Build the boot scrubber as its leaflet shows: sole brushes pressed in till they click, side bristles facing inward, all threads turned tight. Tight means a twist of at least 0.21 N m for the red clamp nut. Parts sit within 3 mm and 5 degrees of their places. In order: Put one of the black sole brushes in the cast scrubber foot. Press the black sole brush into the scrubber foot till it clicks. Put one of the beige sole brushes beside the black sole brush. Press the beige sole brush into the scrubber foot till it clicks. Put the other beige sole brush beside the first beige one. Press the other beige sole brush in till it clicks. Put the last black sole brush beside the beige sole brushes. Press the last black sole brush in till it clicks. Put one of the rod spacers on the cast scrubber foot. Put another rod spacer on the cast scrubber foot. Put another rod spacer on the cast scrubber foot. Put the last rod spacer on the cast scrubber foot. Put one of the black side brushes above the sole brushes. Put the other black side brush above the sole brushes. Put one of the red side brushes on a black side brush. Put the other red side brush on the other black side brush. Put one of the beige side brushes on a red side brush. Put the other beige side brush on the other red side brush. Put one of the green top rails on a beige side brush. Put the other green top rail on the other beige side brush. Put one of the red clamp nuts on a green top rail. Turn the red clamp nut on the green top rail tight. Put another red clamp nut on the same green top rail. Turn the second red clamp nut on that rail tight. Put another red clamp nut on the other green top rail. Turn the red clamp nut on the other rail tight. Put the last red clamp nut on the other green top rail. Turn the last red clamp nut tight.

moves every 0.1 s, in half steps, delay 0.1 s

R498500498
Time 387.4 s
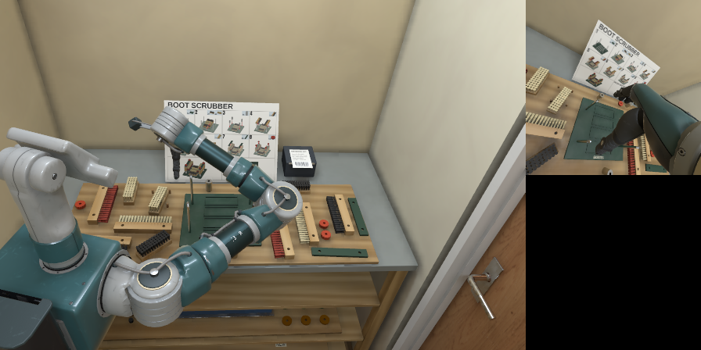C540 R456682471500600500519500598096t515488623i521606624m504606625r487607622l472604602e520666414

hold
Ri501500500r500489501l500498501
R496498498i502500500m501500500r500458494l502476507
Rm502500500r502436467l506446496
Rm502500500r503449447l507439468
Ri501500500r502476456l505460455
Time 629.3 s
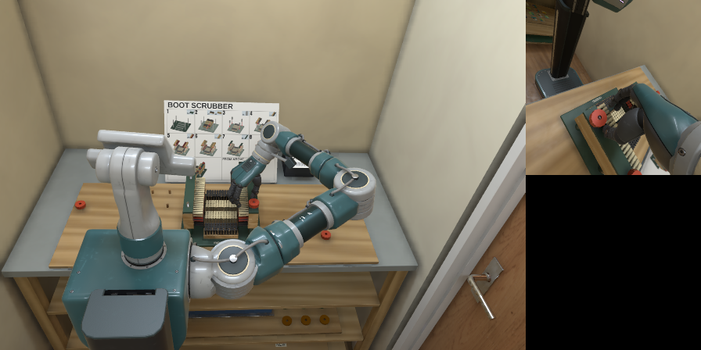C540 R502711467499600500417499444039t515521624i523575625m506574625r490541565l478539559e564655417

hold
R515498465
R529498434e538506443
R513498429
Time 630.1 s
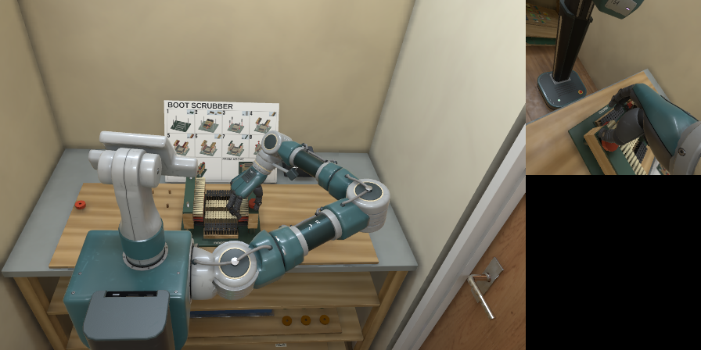C540 R501711455499600501417500444043t521516625i523575625m506574625r490541565l478539559e569656409

R480502549t497506499
R512500549t497498500e482496525
R533498540t497495500e491496511
R528498522t498494501
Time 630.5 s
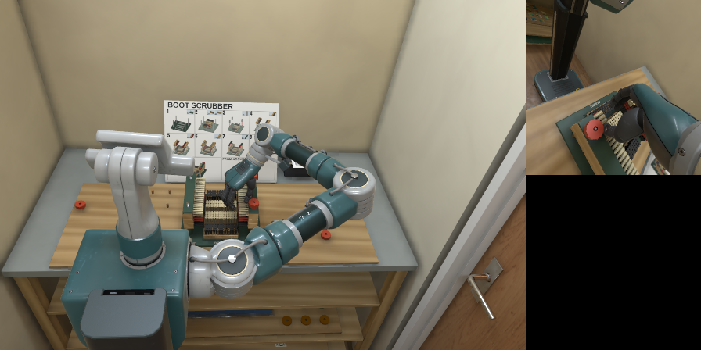C540 R499711465499600500417499444035t517524624i523575625m506575625r490541565l478539559e564654417

hold
Rt499498500
hold
hold
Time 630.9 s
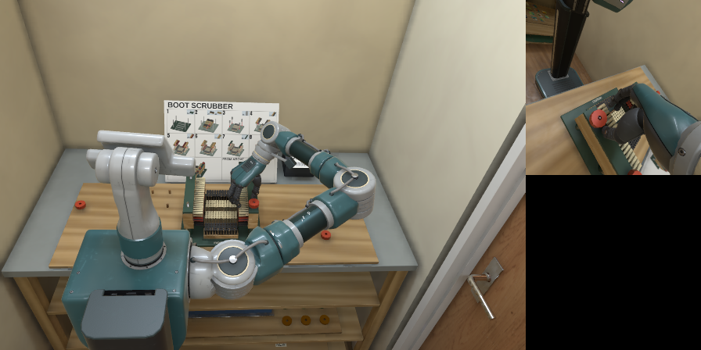C540 R502711467499600500417499444040t515519625i523575625m506575625r490541565l478539559e564654417

R525498488t500504500i500499500m500499500
R546498479t501513498i500494499m500494498r500500499l501500499
R539498481t500504500i500495500m500495500r500500501l501500500
R515500489t500498500i500491500m500491500
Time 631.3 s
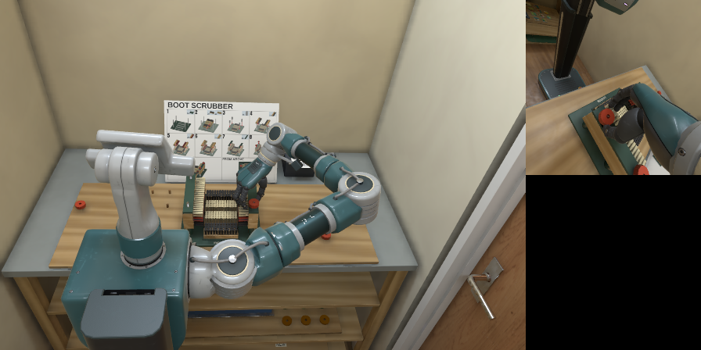C540 R508711465499600501417500444032t514525624i523571625m506571624r490541565l479539559e566655413

R498500496t501505499i500498500m500499500r500500501
Rt503524493i499490497m499491496r500500498l500500498
Rt505540484i498484494m499484493r500500497
R498498498500506500500t504539483i498482494m499484493r500500497l500500497
